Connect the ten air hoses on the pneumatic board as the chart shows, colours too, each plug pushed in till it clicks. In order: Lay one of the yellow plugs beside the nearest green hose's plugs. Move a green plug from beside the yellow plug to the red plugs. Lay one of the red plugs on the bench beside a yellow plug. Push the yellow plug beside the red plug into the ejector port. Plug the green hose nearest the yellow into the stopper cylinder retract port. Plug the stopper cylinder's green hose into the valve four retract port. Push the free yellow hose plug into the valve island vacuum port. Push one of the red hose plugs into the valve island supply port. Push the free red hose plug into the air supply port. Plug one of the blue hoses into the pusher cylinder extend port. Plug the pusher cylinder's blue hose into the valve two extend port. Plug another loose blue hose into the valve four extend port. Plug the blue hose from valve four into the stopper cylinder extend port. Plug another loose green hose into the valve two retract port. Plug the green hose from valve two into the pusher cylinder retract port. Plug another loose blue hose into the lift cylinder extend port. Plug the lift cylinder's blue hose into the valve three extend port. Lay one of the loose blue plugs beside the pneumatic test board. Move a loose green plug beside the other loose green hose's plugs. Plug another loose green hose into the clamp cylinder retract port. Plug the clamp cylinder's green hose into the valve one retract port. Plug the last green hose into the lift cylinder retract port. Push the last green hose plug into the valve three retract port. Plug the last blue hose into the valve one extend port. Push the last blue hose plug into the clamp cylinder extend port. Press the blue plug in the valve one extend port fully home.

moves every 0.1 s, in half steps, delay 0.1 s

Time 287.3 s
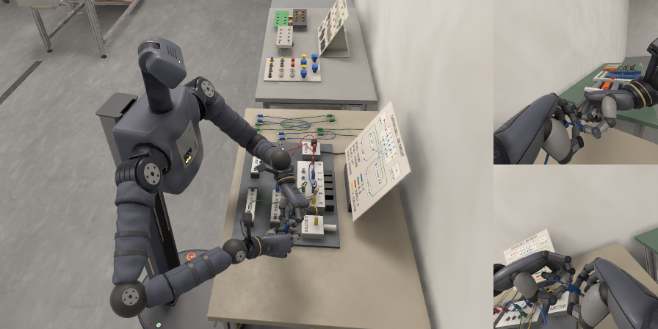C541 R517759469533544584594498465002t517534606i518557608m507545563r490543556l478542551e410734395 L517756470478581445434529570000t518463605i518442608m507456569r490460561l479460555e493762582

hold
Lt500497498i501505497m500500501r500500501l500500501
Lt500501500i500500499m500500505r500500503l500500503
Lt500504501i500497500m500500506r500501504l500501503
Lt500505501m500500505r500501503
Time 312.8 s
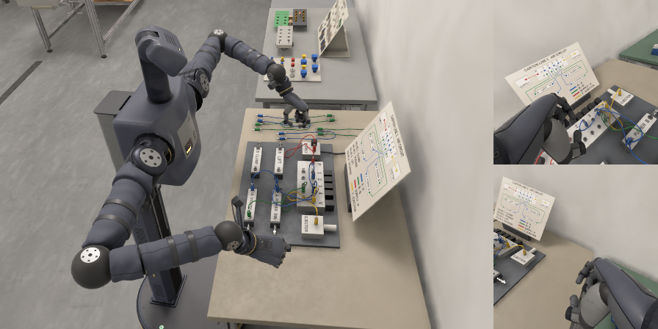C541 R503741434500594534600500499012t517528606i517566608m506544574r490540566l479539559e402689388 L530741582488594468406500535011t517472607i518435608m506456574r490460566l478461560e456686660

B500500552
B500500557
L498500501500498500500 B500500561
B500500566
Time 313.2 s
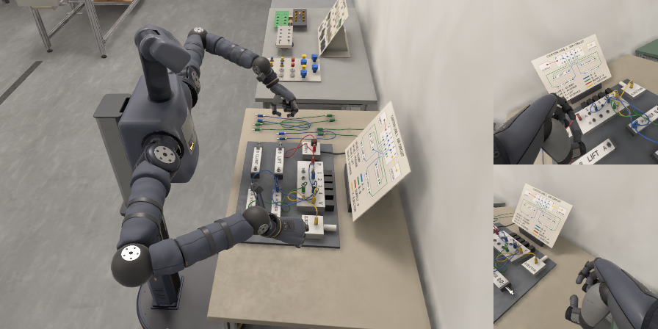C541 R517741451495594534599500516012t517528606i517566608m506544574r490540566l479539559e424689388 L520741602494594466402500519011t517472607i518435608m506456574r490460566l478461560e435685666

R501500502 B500500570
B500500574
B500500577
B500500580
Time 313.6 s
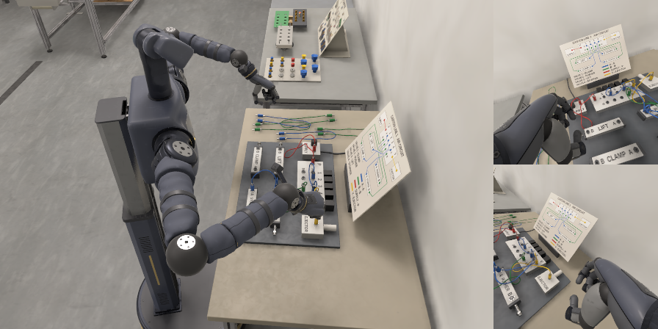C541 R530741473488594532594500534012t517528606i517566608m506544574r490540566l479539559e453690395 L504741621500594466400500500011t517472607i518435608m506456574r490460566l478461560e406685668

B500500582
B500500583
B500500584
B500500585
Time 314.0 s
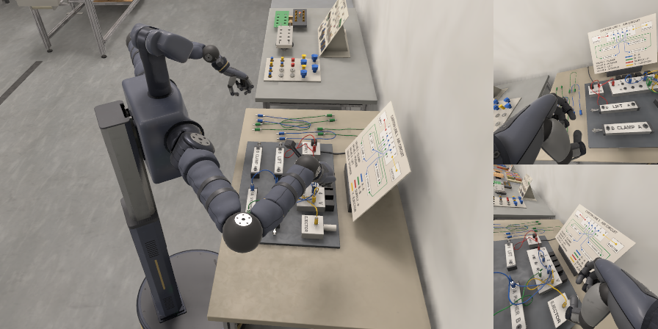C541 R540741504481594528583500556012t517528606i517566608m506544574r490540566l479539559e485690410 L478741642509594467403500475011t517472607i518435608m506456574r490460566l478461560e371685663

B500500585
B500500584
B500500583
B500500582
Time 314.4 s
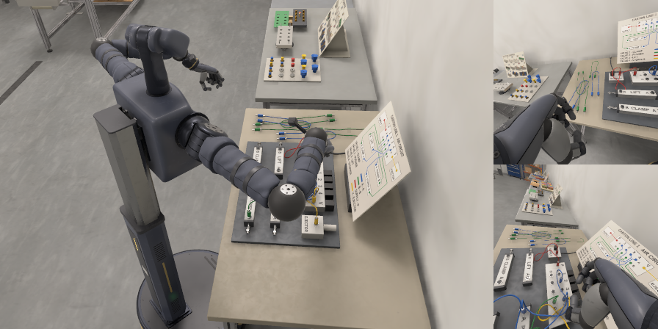C541 R541741543474594522564500577012t517528606i517566608m506544574r490540566l479539559e512690433 L443741657518594471414500449011t517472607i518435608m506456574r490460566l478461560e338685649

B500500580
B500500577
B500500574
B500500570
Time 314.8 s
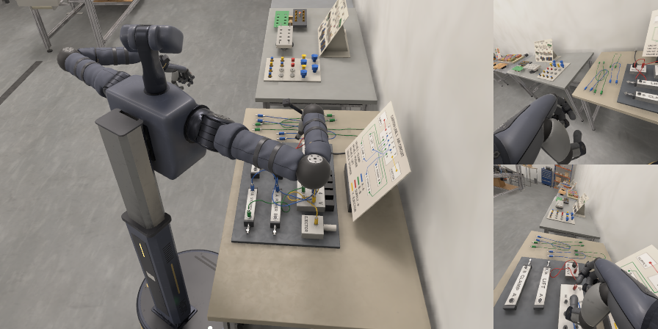C541 R535741570470594516546500589012t517528606i517566608m506544574r490540566l479539559e532690461 L415741661524594475427500432011t517472607i518435608m506456574r490460566l478461560e311685629

B500500566
B500500562
B500500557
B500500551
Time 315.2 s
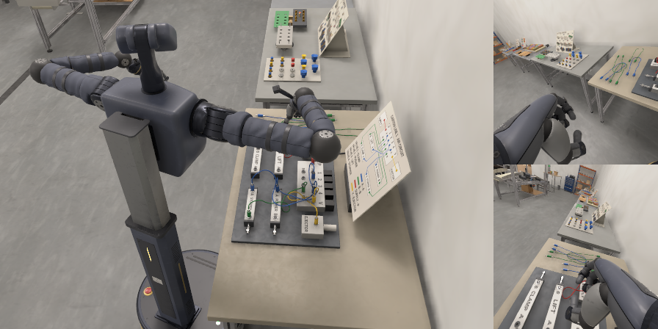C541 R522741597467594508525500597012t517528606i517566608m506544574r490540566l479539559e543690487 L385741659529594481444500417011t517472607i518435608m506456574r490460566l478461560e293685607

R500500497 B500500546
B500500540
L503500500 B500500534
B500500528
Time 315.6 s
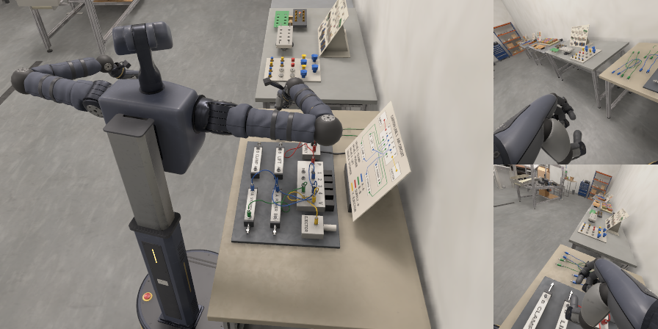C541 R512741612466594504512500599012t517528606i517566608m506544574r490540566l479539559e547689507 L368741655531594485456500410011t517472607i518435608m506456574r490460566l478461560e282685590

B500500522
R502500499 B500500515
L502500499500502500500 B500500508
B502500502
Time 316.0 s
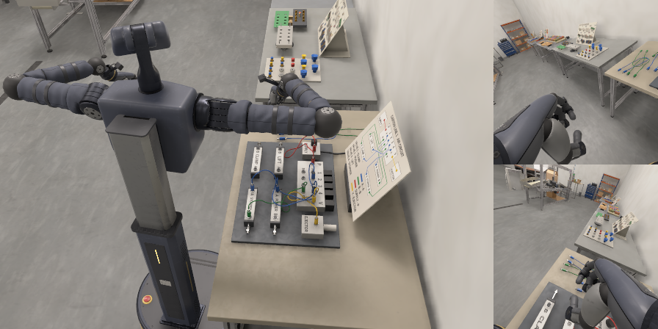C541 R507741618466594502506500600012t517528606i517566608m506544574r490540566l479539559e548689516 L361741652532594487461500408011t517472607i518435608m506456574r490460566l478461560e279686581

R502500499 B509500500
L500500503 B520500499
R502502506 B531500499
B540499499
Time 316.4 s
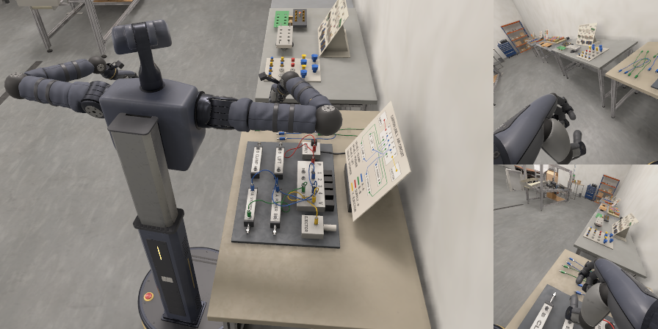C541 R508741622466594502506500600012t517528606i517566608m506544574r490540566l479539559e549689520 L362741657532594487460501408011t517472607i518435608m506456574r490460566l478461560e279686585

B548500500
B556500502
B561500501
B565500499
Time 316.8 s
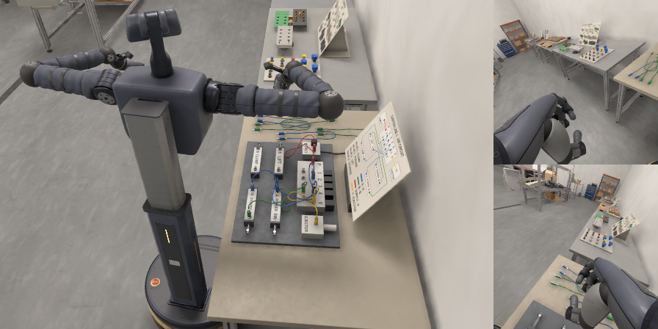C541 R513741644466594502506500600012t517528606i517566608m506544574r490540566l479539559e554689540 L367741679532594487460501408011t517472607i518435608m506456574r490460566l478461560e284686604

B567500499
B567500499
B565500500
L500498497 B561500500
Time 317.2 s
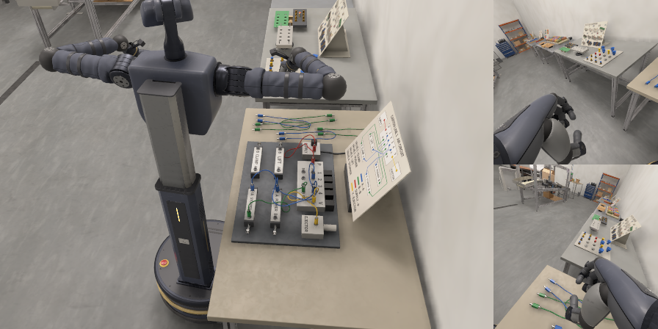C541 R520741669466594502506500600012t517528606i517566608m506544574r490540566l479539559e561689568 L373741705532594487460500408011t517472607i518435608m506456574r490460566l478461560e291686633

B555500500
B548500500
B540500500
B531500499
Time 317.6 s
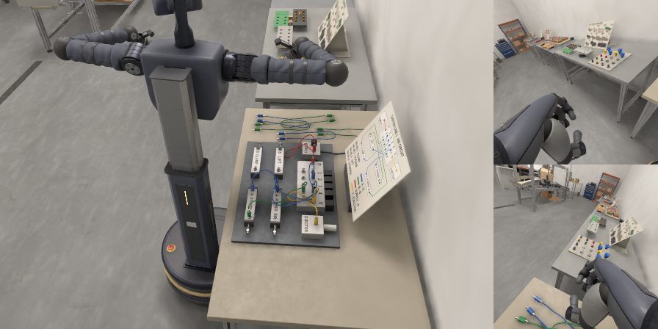C541 R525741693466594502506500600012t517528606i517566608m506544574r490540566l479539559e566689591 L379741728531594486460500408011t517472607i518435608m506456574r490460566l478461560e297686656

B520500500
B509500500
B502500497
B500500491
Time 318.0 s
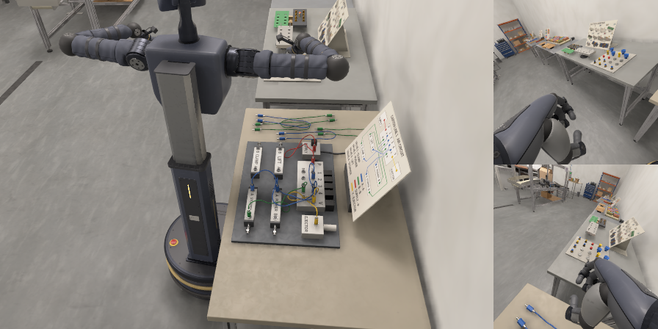C541 R528741703466594502506500600012t517528606i517566608m506544574r490540566l479539559e569689601 L382741738531594486460500408011t517472607i518435608m506456574r490460566l478461560e299686666

B499500484
B499500476
L502502503 B500500469
R502500499 L503500500 B501500463
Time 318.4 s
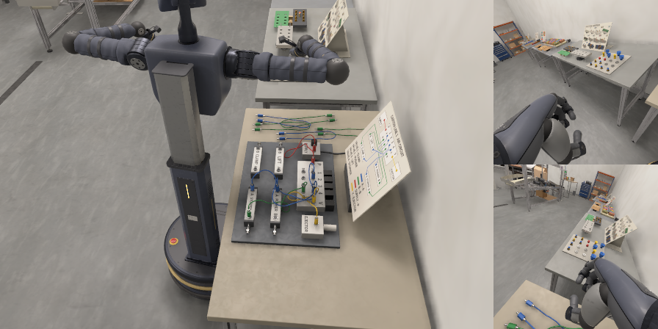C541 R532741696466594504512500599012t517528606i517566608m506544574r490540566l479539559e568689595 L388741740531594485455500411011t517472607i518435608m506456574r490460566l478461560e301686671

B500500457
B500500451
R500500497 B500500446
B500500440
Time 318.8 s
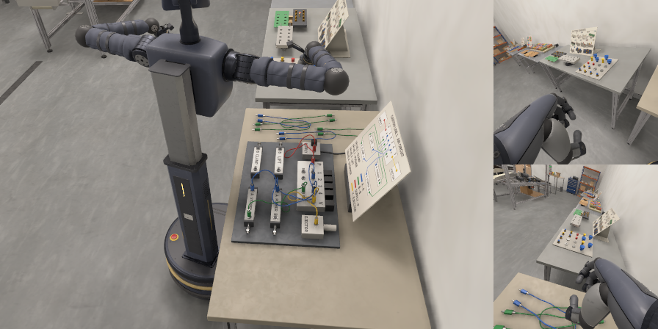C541 R541741684467594508523500597012t517528606i517566608m506544574r490540566l479539559e565689577 L403741743529594481445500416011t517472607i518435608m506456574r490460566l478461560e310687687

L503500500 B500500435
B500500431
R502500499500502500500 B500500428
B500500424
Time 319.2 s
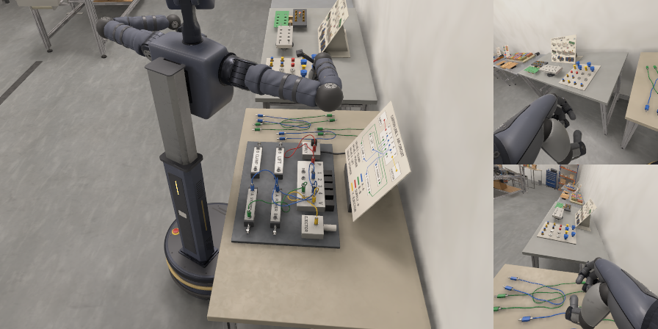C541 R554741657469594515544500590012t517528606i517566608m506544574r490540566l479539559e555689551 L433741746524594476428500431011t517472607i518435608m506456574r490460566l478461560e326687709

B500500421
B500499418
B500499417
B500499416
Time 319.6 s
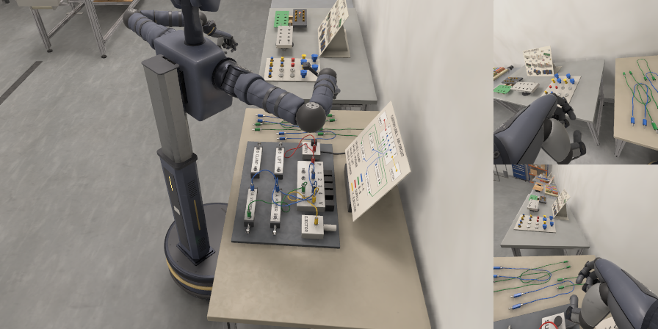C541 R562741626474594522565500576012t517528606i517566608m506544574r490540566l479539559e537689523 L465741741517594470413500450011t517472607i518435608m506456574r490460566l478461560e352687730

B500499416
B500499415
B500499416
B500499418
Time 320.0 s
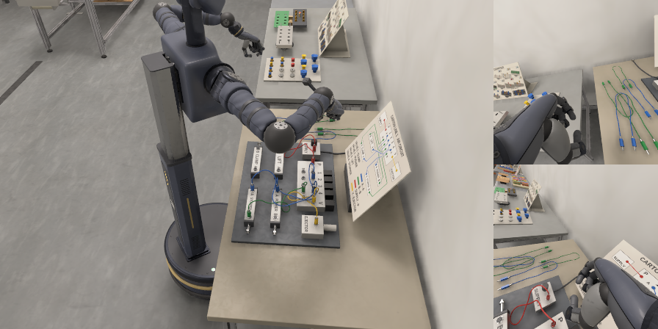C541 R561741592480594528582500557012t517528606i517566608m506544574r490540566l479539559e511689499 L496741728509594467404500474011t517472607i518435608m506456574r490460566l478461560e385687746

B499499420
L500500500 B499499423
B500499426
B500499430
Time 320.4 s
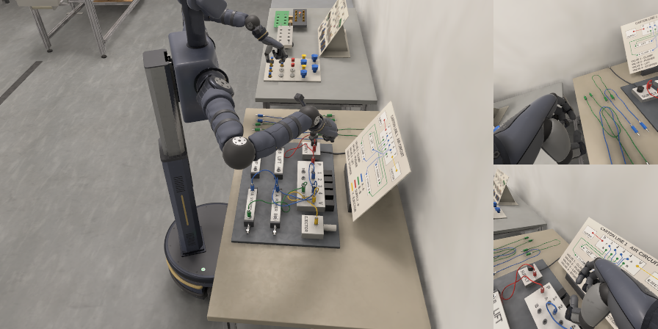C541 R552741561488594532593500536012t517528606i517566608m506544574r490540566l479539559e481689482 L522741708501594466400500497011t517472607i518435608m506456574r490460566l478461560e418687753

B500499434
B500499439
B499499444
L498500501 B499499450
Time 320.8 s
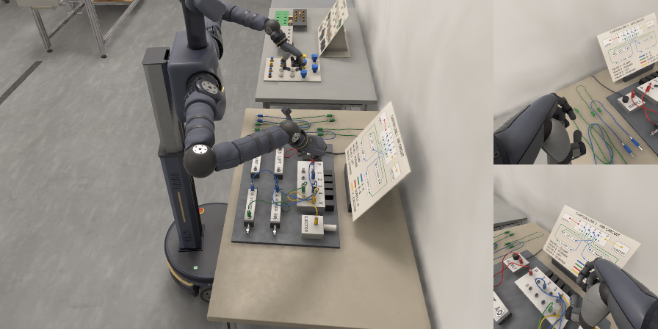C541 R540741538494594534598500517012t517528606i517566608m506544574r490540566l479539559e454689475 L539741688495594466401500517011t517472607i518435608m506456574r490460566l478461560e447688752

R498498501 B500499455
L498500501 B500499461
R501500502 B499499469
R501500502 B499499476
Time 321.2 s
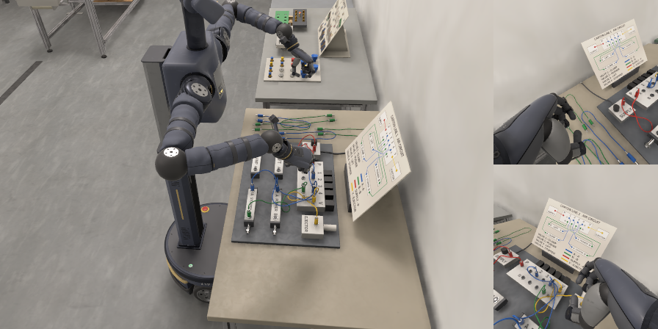C541 R529741524498594534600500504012t517528606i517566608m506544574r490540566l479539559e434689472 L548741674490594467404500529011t517472607i518435608m506456574r490460566l478461560e466687748

B500499482
R501500502500498500500 L498500504 B500499489
hold
R501500502
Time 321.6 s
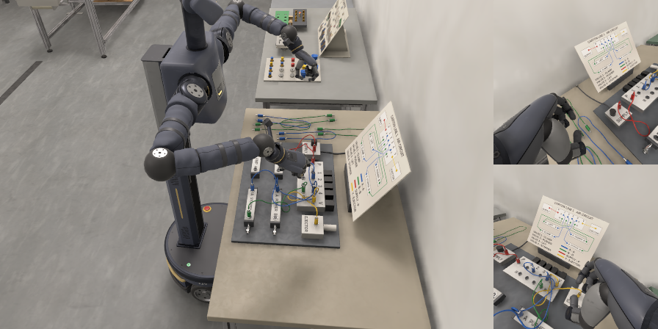C541 R525741520500594534600500501012t517528606i517566608m506544574r490540566l479539559e426689472 L550741668489594468406500534011t517472607i518435608m506456574r490460566l478461560e473687746

hold
hold
hold
hold
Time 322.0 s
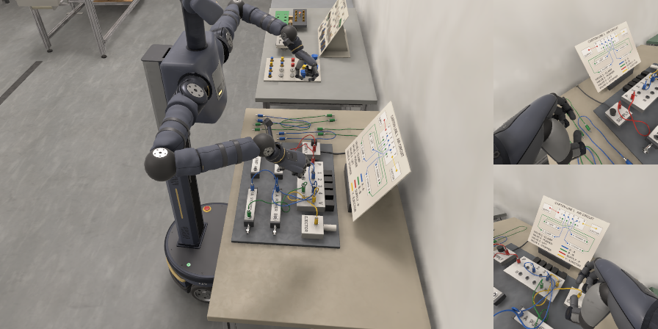C541 R525741520500594534600500501012t517528606i517566608m506544574r490540566l479539559e427689472 L550741669489594468406500534011t517472607i518435608m506456574r490460566l478461560e473686746

R501500502 L502502499500498500500 B500500500
R503504518 L508518497498492501500t500501500i499498500
R506508538 L514538495498484501500
R510514560 L524560492497472502500i500499500
R515518579 L533578487494462502500
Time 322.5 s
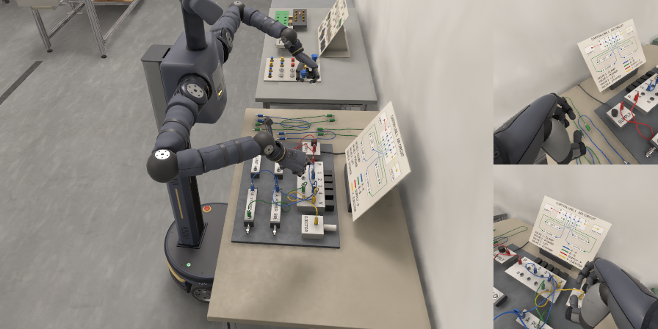C541 R525742524500594534600500501012t517528606i517566608m506544574r490540566l479539559e429691472 L551745668490594466404500528012t517472607i517433608m506456574r490460566l478461560e474690746

R517520592 L539592485494454502500
R517520598 L541598484496448501500
R516520591 L537594482497444500500
R514518578 L532586483500442497500
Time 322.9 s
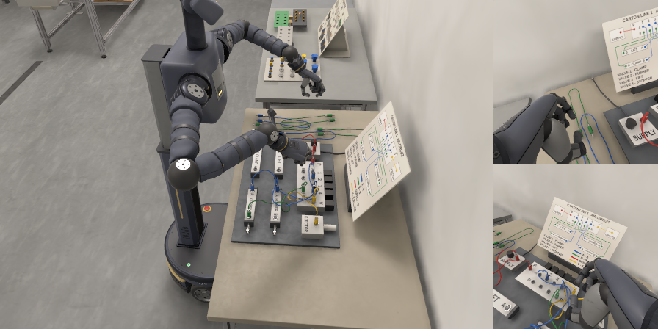C541 R529746543500594534600500501012t517528606i517566608m506544574r490540566l479539559e443701473 L560764665500592461400498495012t517472607i518433608m506456574r490460566l478461560e479713741

R508512557 L528572484502440496500
R505508539 L521558484505440496500
R502504519 L513544485510442497500
R499500506 L509534486513442500500
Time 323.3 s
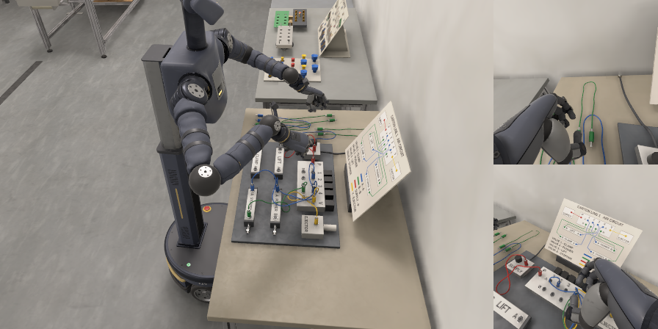C541 R531749556500594534600500501012t517528606i517566608m506544574r490540566l479539559e455710476 L567780662518592465411500454012t517472607i518433608m506456574r490460566l478461560e481738727

L505526484514442502500
L502522486515442503500e534554406
L499516486516442505500e540542407
L498514487515444506500e540532407
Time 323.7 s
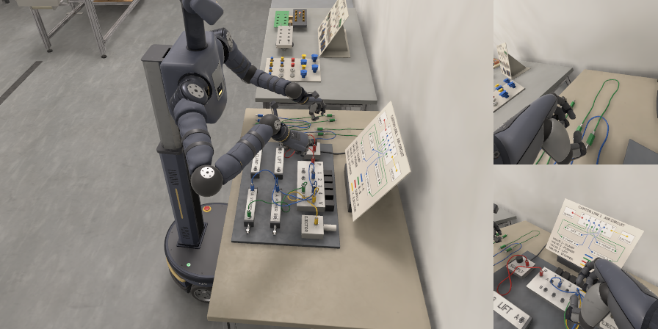C541 R531749557500594534600500501012t517528606i517566608m506544574r490540566l479539559e456710477 L568786659528595484439505421012t517472607i518433608m506456574r490460566l478461560e486753708

L496516488514446509500
R500500500 L494520489514448509500
L496536491512452509500e504528396
L497552492510460510500e487530397
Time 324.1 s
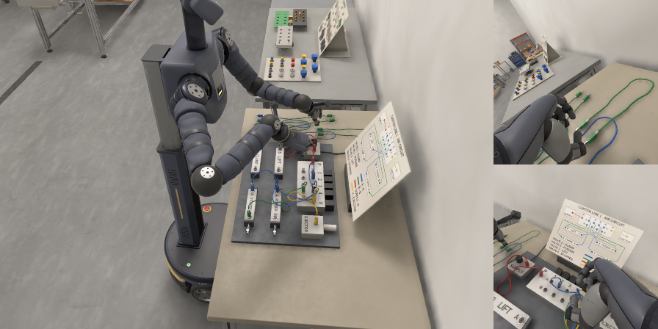C541 R531749557500594534600500501012t517528606i517566608m506544574r490540566l479539559e456710477 L567790658525597505475512404012t517472607i518433608m506456574r490460566l478461560e494759688

L494556495506476508500e488518431
L496546498502490503500
L498528501
hold
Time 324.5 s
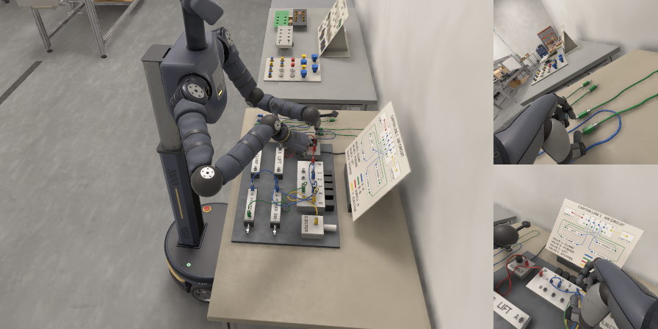C541 R531749557500594534600500501012t517528606i517566608m506544574r490540566l479539559e456710477 L566801657518597514494516401012t517472607i518433608m506457574r490460566l478461560e492763673

hold
hold
hold
hold
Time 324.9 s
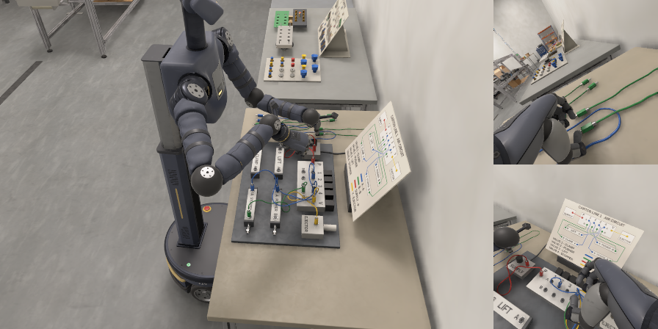C541 R531749557500594534600500501012t517528606i517566608m506544574r490540566l479539559e456710477 L566802657518597514494516401012t517472607i518433608m506456574r490460566l478461560e491764673

hold
L508516501
L517530499
L513534498500502500500
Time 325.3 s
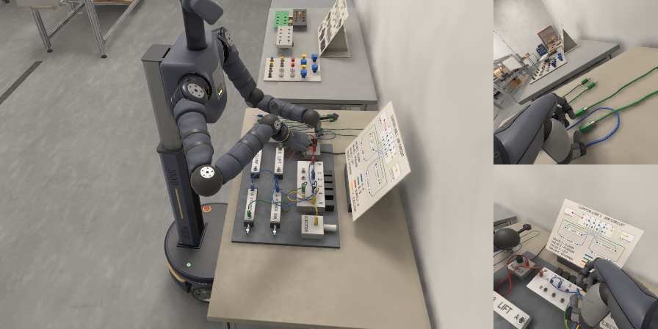C541 R531749557500594534600500501012t517528606i517566608m506544574r490540566l479539559e456710477 L568805657518597514494516401012t517472607i518433608m506456574r490460566l478461560e492763672

L504528499
L499516496
L498506491
L498504494493500500500t500501500
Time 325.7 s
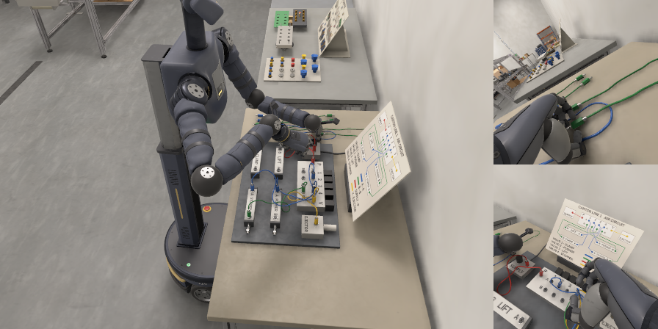C541 R531749557500594534600500501012t517528606i517566608m506544574r490540566l479539559e456710477 L569809656518597514493516401012t517472606i518433608m506457574r490460566l478461560e492763671

L499506498486500501500
L501506502488500501500
L501502502
Lt500502501
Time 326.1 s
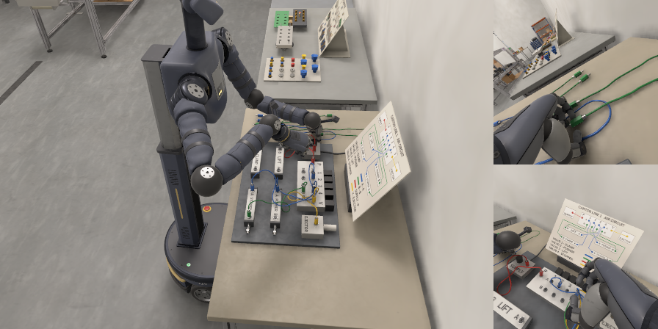C541 R531749557500594534600500501012t517528606i517566608m506544574r490540566l479539559e456710477 L569810655518598507493508401012t517472606i518433608m506456574r490460566l478461560e491764671

Lt500497501i500505500
Lt500496501
Lt500496500i500505499
Li501506500
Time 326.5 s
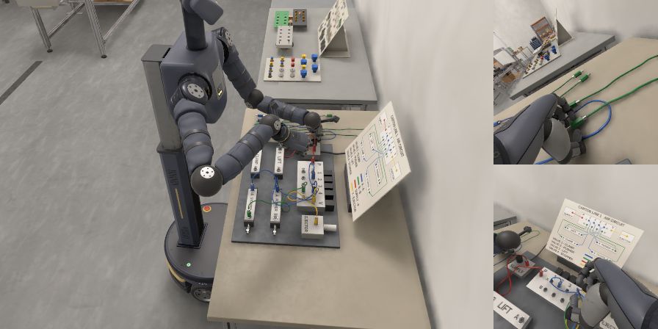C541 R531749557500594534600500501012t517528606i517566608m506544574r490540566l479539559e456710477 L569810655518598507493508401008t517470607i518437608m506457574r490460566l478461560e491764671

Lt500498500
Lt500498500i501505500
Lt500501500i500501499
Lt501497498i501505497m500500499r500500499l501500499
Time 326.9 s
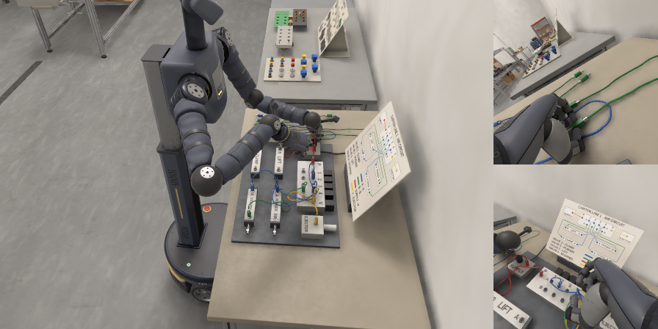C541 R531749557500594534600500501012t517528606i517566608m506544574r490540566l479539559e456710477 L569810655518598507493508401004t517468607i519442609m506457574r490460566l478461560e491764671

Lm500500497r500500497l501500498
L500494500l501500497
L500484500t500497499m500500497r500500497
L500472500i500505498m500500497l500499498
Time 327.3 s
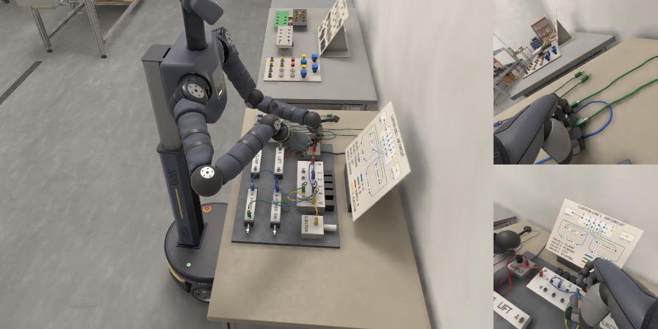C541 R531749557500594534600500501012t517528606i517566608m506544574r490540566l479539559e456710477 L569809655518598507493509401002t518467606i519443607m506457571r490460564l479461557e491764671

L500464500t500496499r500499498
L500462500t500495498i501506497m500500497r500499498l500499498
L500466500t500494497i501507497r500499498
L500478500
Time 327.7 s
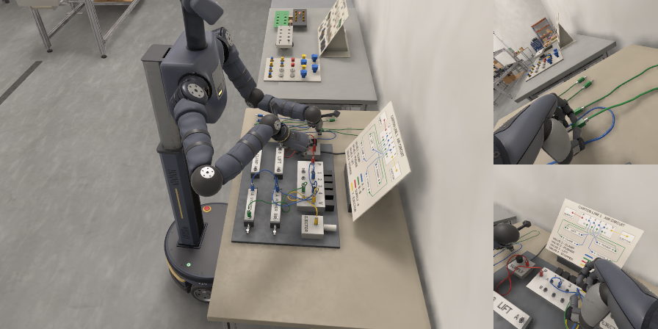C541 R531749557500594534600500501012t517528606i517566608m506544574r490540566l479539559e456710477 L569802655518598507493509401002t518466606i518443608m506456568r490459561l479460555e492764672

Lt500493497i501509496m500499498r500499497l500499498e506498508
L500498500t500492496i502509495m500499498
hold
Lt501491495i502510494m500499498r499499498l500500498
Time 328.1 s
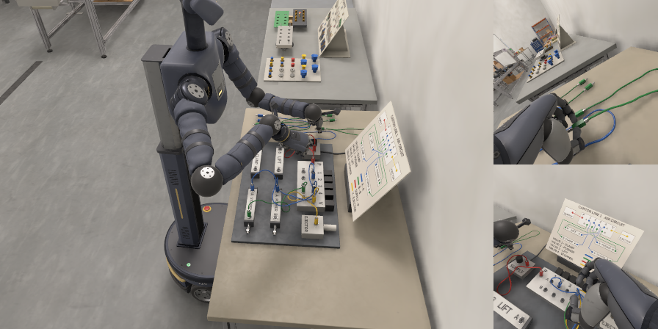C541 R531749557500594534600500501012t517528606i517566608m506544574r490540566l479539559e456710477 L569800655518598507493509401002t518466606i518443608m506456565r490458558l478459553e493763673

hold
R501500504 L498498501502500499500
R507500522502498499500e520504507 L491494504509502498500
R514500545502494496500 L479490509520506497500
